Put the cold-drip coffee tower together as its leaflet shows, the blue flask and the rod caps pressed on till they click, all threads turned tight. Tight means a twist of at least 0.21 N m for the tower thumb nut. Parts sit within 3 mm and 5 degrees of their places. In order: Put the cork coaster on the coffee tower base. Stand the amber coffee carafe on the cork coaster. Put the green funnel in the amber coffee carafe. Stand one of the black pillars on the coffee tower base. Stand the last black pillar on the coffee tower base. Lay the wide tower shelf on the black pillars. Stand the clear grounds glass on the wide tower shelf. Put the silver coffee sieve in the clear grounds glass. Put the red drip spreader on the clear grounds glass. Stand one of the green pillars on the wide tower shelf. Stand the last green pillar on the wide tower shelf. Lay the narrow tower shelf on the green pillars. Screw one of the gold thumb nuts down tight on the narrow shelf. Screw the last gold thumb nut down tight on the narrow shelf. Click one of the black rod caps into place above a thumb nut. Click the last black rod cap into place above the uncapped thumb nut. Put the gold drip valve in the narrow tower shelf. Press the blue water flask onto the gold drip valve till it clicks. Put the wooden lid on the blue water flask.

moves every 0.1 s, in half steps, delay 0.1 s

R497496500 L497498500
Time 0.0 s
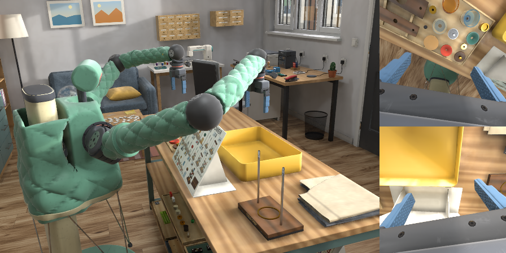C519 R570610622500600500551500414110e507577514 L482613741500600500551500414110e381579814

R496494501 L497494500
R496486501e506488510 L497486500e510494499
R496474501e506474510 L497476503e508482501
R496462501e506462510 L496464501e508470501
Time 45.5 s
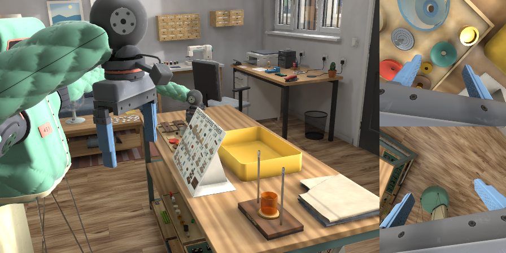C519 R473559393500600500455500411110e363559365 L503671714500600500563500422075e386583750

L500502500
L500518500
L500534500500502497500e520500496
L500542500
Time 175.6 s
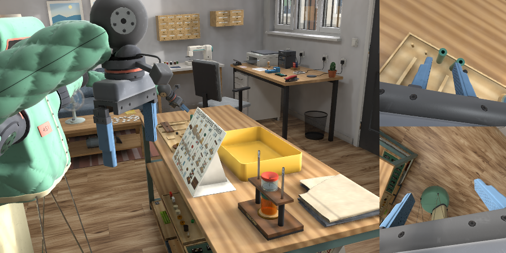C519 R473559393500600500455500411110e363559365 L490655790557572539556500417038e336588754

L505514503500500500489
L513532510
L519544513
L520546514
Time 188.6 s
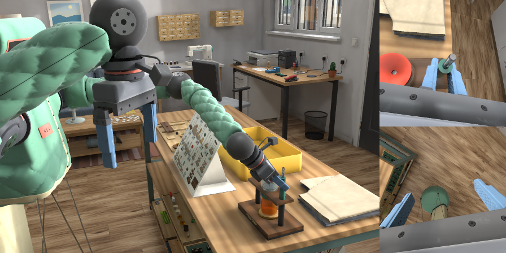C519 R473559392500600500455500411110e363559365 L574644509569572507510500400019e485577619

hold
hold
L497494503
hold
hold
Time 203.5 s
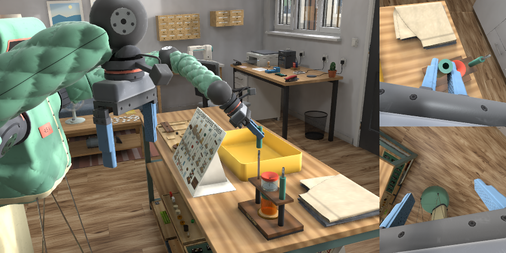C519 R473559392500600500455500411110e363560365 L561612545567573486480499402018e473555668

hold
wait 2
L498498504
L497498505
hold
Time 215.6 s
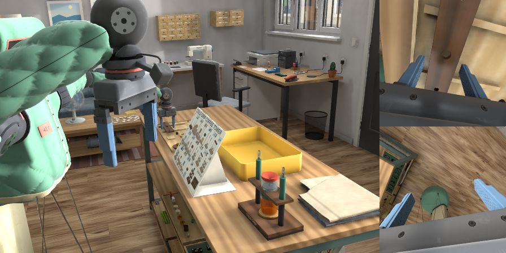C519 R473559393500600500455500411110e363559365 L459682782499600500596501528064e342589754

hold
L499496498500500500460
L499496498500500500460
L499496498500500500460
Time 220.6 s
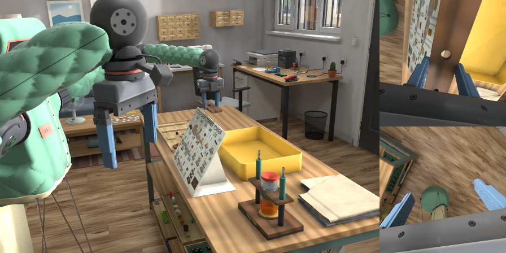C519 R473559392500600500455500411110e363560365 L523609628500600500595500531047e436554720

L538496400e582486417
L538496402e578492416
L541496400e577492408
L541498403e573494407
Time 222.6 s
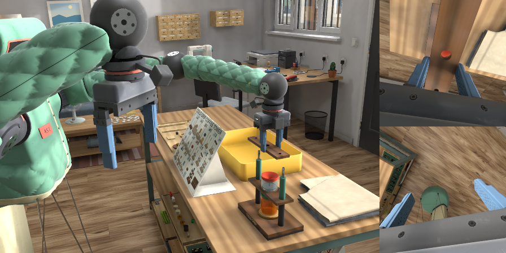C519 R473559392500600500455500411110e363560365 L566619524499600500595501533047e482557621

L505514488
L502512493
L502506499
hold
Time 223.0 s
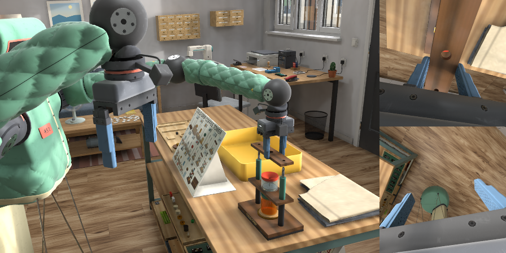C519 R473559392500600500455500411110e363560365 L567622521500600500595500533047e483560618

hold
hold
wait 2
L495496504
L495496507
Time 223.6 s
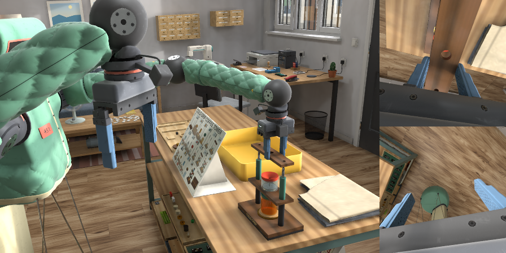C519 R473559392500600500455500411110e363560365 L567622521500600500595500533047e483560618

L495496507
hold
hold
L498504504
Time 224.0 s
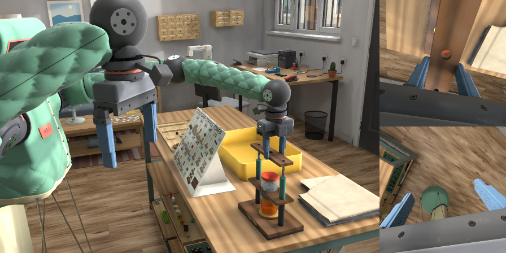C519 R473559392500600500455500411110e363560365 L567622522500600500595500533047e483560619

L498512504503500500500
L497514503
L497512500
L497512503
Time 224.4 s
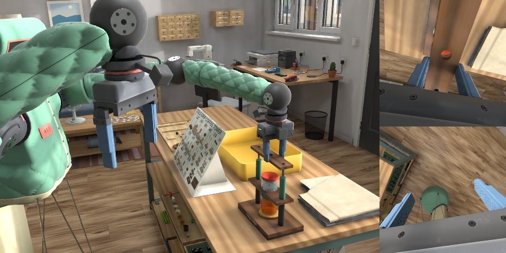C519 R473559392500600500455500411110e363560365 L567626522499600502595500533047e483561618

L497514503
L497520503
L497526503
L497524503
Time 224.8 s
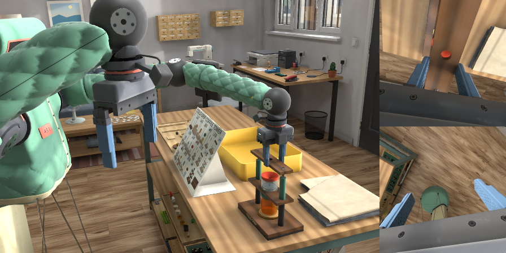C519 R473559392500600500455500411110e363560365 L567631522499600502595500533047e483564618

L497516503
L498512504
L498510504
L497506503
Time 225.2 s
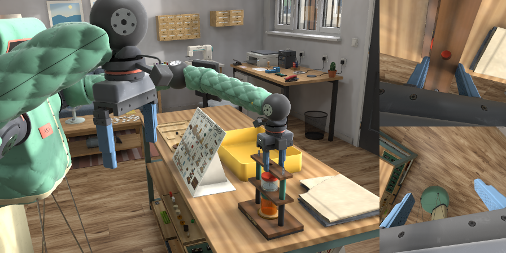C519 R473559392500600500455500411110e363560365 L567634522500600501595500533047e484566618

hold
hold
hold
L498500504501500502511
hold
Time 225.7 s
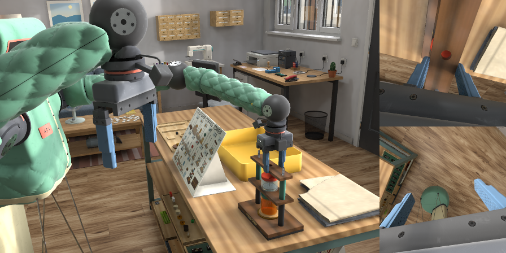C519 R473559392500600500455500411110e363560365 L567635522499600501595500533047e484566618

hold
L497498503
hold
hold
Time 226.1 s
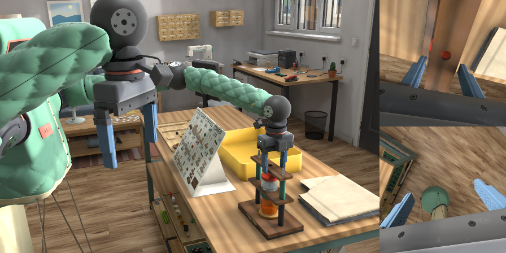C519 R473559392500600500455500411110e363560365 L567635522499600501595501533058e484566618

hold
hold
hold
L497470505
L493442514
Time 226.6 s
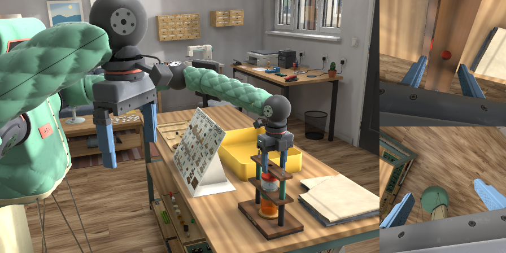C519 R473559392500600500455500411110e363560365 L567633522499600502595501533058e484565618

L485430541
L476432573499498498486
L470444594499490498500e491470579
L469456602500480500500e486472580
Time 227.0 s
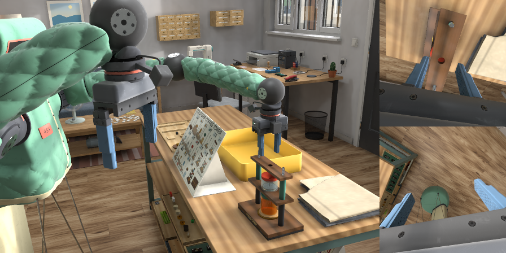C519 R473559393500600500455500411110e363560365 L562620535500600501594499535044e481556634

L469468600501470502500e484482577
L471476593501466502500e484488568
L471480593498462501500e483488570
L470480594498460501500
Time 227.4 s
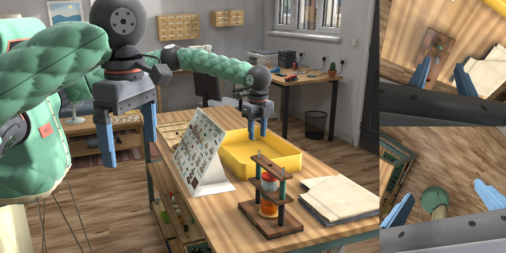C519 R473559392500600500455500411110e363560365 L556614556500600501582500557044e476550655

L470480594500460500500
L469478597500462500500
L471478596500462500500
L470482591501462502500
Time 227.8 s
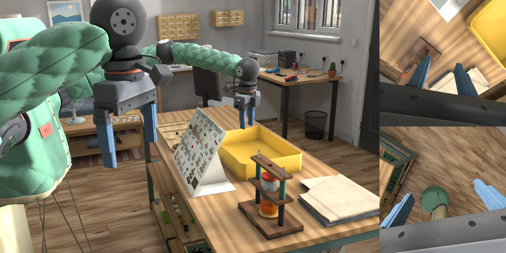C519 R473559393500600500455500411110e363560365 L550611576500600501562500579044e468547674

L470486591501462502500
L470492594500460500500e466500563
L470496594498462501500e464498559
L470496594498462501500
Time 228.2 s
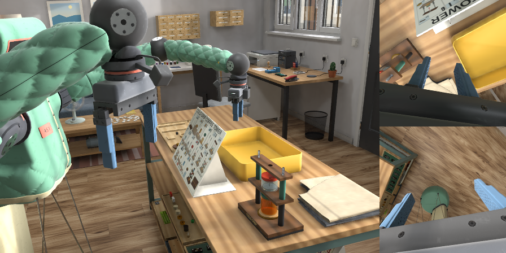C519 R473559392500600500455500411110e363560365 L544609596499600500537500593044e459545690

L471498593500462500500
L472498594500462500500
L471496593501462502500
L470496591501462502500e459506551
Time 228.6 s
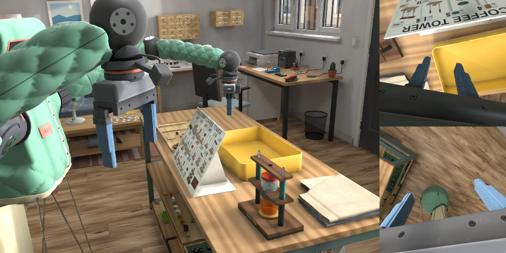C519 R473559393500600500455500411110e363560365 L538609616499600500508500600044e448546705

L471498593500462500500e456504550
L470498594500462500500e455506549
L470498594500462500500e455510546
L470498594500460500500e454512544
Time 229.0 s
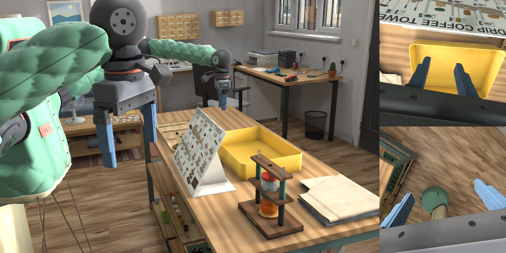C519 R473559392500600500455500411110e363560365 L532609636500600500479500598044e435547718

L471496593500462500500
L471498593501462502500
L470500591501462502500
L471498593500462500500
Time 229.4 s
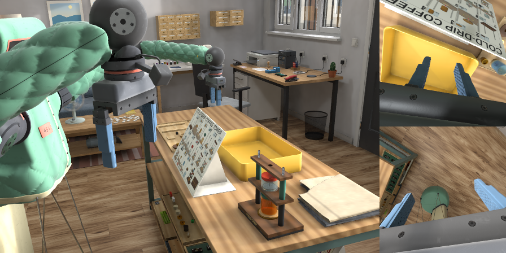C519 R473559392500600500455500411110e363560365 L526609655499600500452500588044e422551729

L471496596500462500500e450512534
L470496594500462500500
L470498594500460500500
L470500591500462500500
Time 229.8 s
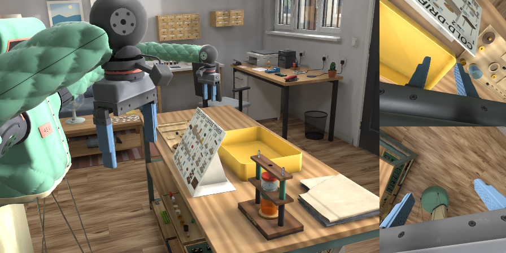C519 R473559392500600500455500411110e363560365 L520609675500600499429500570044e409555738

L471508593503462500500
L471520593503462500500e458520522
L471542590500462500500e458526522
L473558586500464500500e460532521
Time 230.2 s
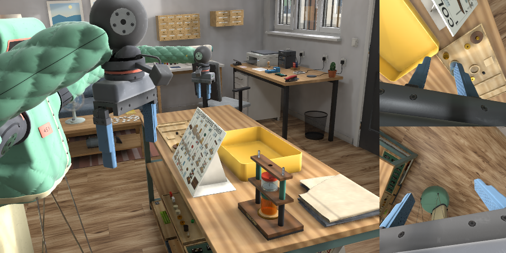C519 R473559393500600500455500411110e363560365 L514614695500600500412500547044e397561744

L472568587500464500500e463532518
L472570587500466500500
L473566583500466500500
L472566584503464500500
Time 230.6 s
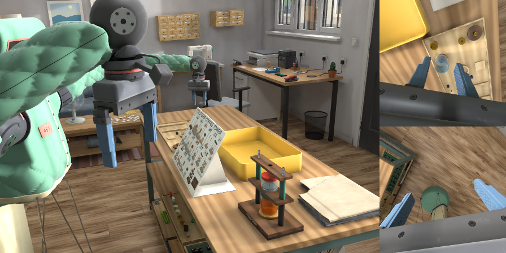C519 R473559393500600500455500411110e363560365 L508629714500600499402500522044e387569749

L472566584502464499500
L472568584500466500500
L473568586500466500500
L473566583502466499500
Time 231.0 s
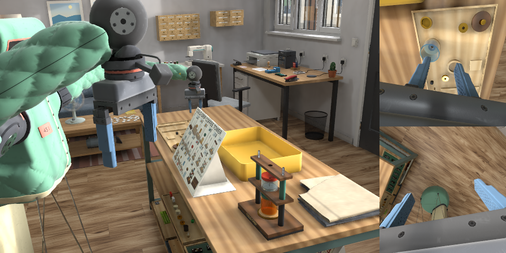C519 R473559393500600500455500411110e363560365 L503644732500600499400500495044e378575751

L472566584502474499500
L473564583500486500500
L472566584500492500500e496506498
L472566581
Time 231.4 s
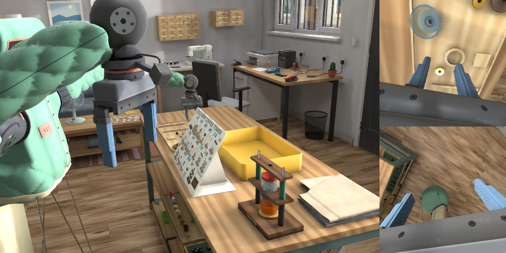C519 R473559393500600500455500411110e363560365 L497660751499600499402499481044e373579753

L477556572
L478550563
L485532544
L489518527
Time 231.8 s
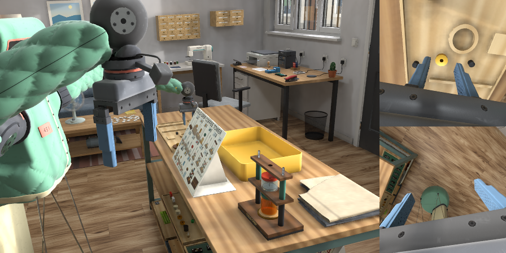C519 R473559393500600500455500411110e363560365 L493671764500600499402500481044e372581753

L493506511
hold
L499496498
hold
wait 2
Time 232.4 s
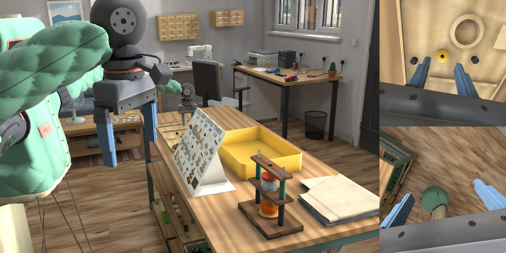C519 R473559393500600500455500411110e363560365 L493672766500600500402500481044e372581753

L497496497
L500496494
hold
hold
L497500497
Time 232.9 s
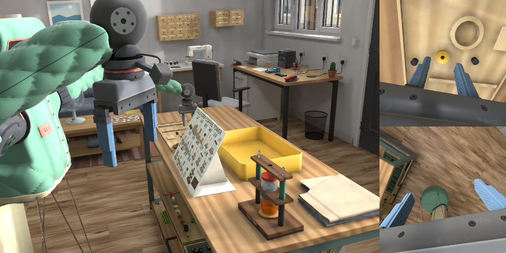C519 R473559393500600500455500411110e363560365 L493672765500600500402500481044e372581753

L499514498
L499532498
L499540498
L500536500
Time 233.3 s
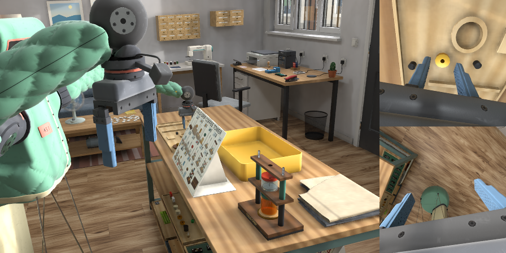C519 R473559393500600500455500411110e363560365 L493679765500600500402500481044e374581752

L500526500
L497516500
L496504498
hold
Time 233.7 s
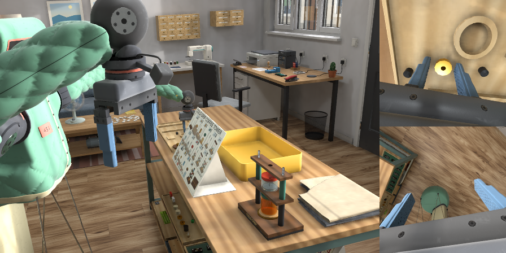C519 R473559393500600500455500411110e363560365 L493683765500600500402500481044e376582752

L499496498
L499496498500500500460
L499496498500500500460
L499496498502500499460
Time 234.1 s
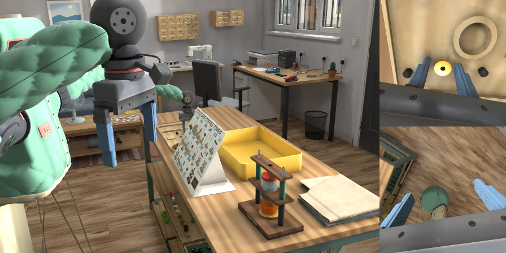C519 R473559393500600500455500411110e363560365 L493683765500600500402500481032e376582752

L499496498502500499468
L499494498
L497482500
L497468500
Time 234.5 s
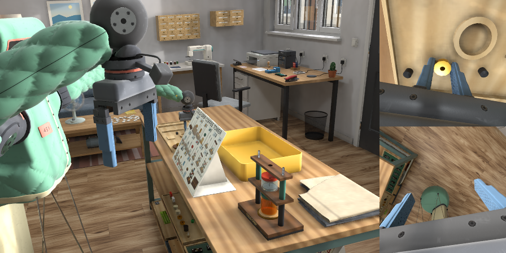C519 R473559393500600500455500411110e363560365 L493682765500600500402500481029e375582752

L497466500
L499472498
L499482498
hold
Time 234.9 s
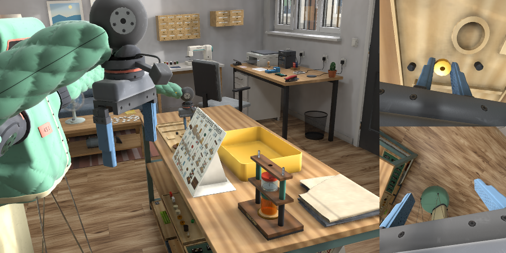C519 R473559393500600500455500411110e363560365 L493677765500600500402500481029e373581753

hold
L502472487
L506448474
L513430450
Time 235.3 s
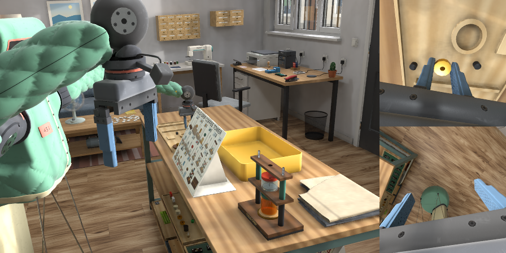C519 R473559393500600500455500411110e363560365 L494672763500600500402500481029e372581753

L517424430
L522422421
L524424417498502501500
L524426417
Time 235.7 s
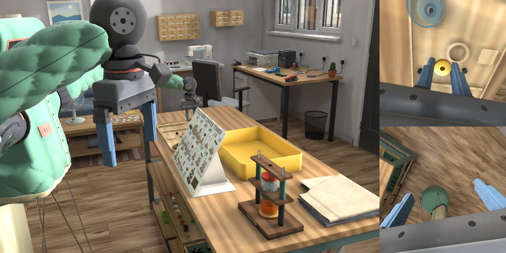C519 R473559393500600500455500411110e363560365 L499657747500600500402500482029e374579752

L522426418
L521426419500502500500
L522424418e545472488
L522426418500502500500e549470487
